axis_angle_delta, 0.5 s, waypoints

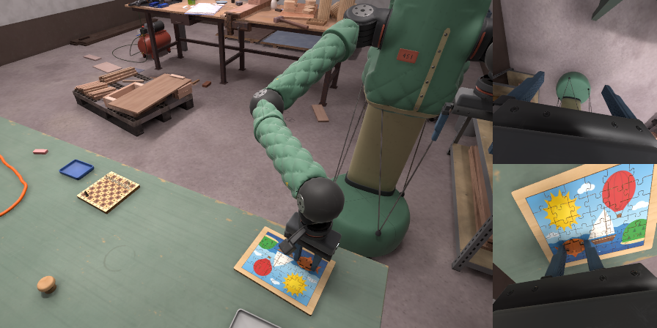R 969 -133 19, 0 0 -100, -16 -99 0, 34. L 630 124 235, 0 0 -100, 0 -100 0, 110. Camera 1383 -83 637, -69 -35 -63, -45 89 0

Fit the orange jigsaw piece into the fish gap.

right position: 0.0 0.0 0.1; rotation: -0.69 0.73 0.06 0.1; gripper: 4.6
left position: 0.0 0.0 0.0
